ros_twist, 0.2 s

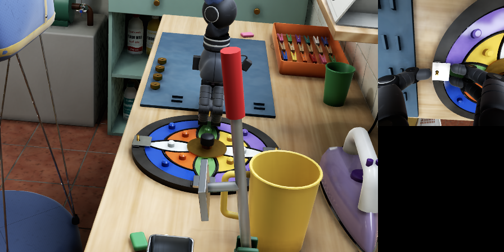R 711 -253 858, 0 0 -100, 14 -99 0, 39, tips 0 -32 158, 15 30 160, -15 30 161. Base. Camera 869 -1579 1522, -14 88 -46, 98 19 7

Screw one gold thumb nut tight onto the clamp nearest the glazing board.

twist: {linear: {x: 0.000, y: 0.000, z: 0.000}, angular: {x: 0.00, y: 0.00, z: 0.00}}
gripper: {position: 0.042}
thumb: {thumb_x: 0.000, thumb_y: 0.000, thumb_z: 0.000}
index: {index_x: 0.000, index_y: 0.000, index_z: 0.000}
middle: {middle_x: 0.000, middle_y: 0.000, middle_z: 0.000}
cmd_vel: {linear: {x: 0.000, y: 0.000}, angular: {z: 0.00}}
